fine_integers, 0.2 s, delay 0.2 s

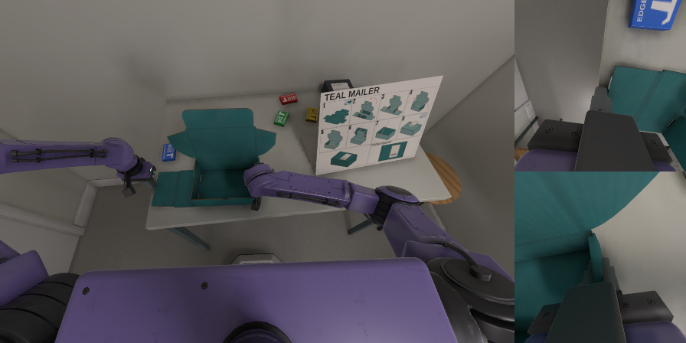R 456 -20 28, 54 0 -84, 0 -100 0, 14. L 437 376 16, 0 0 -100, 0 -100 0, 0. Base. Head -2 61. Camera 114 -2 676, 48 -2 -88, -4 -100 0
45565,-2027,2846,-30170,-71,-8751,1359,43662,37647,1614,31394,48,41,0,0,0,0,-380,10693

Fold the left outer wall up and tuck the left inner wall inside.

45760,-2033,2427,-30095,-43,-8894,830,43759,36531,2843,29560,46,-62,41,-1,-1,1,-355,10682
